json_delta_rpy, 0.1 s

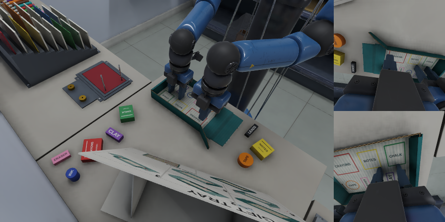R 367 -144 814, 0 0 -100, -7 -100 0, 40. L 439 11 875, 1 -1 -100, -7 -100 1, 0. Base. Camera 818 134 1384, -50 -35 -79, -62 79 4

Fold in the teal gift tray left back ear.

{"left": {"position": {"x": 20.7, "y": 4.5, "z": -6.0}}}
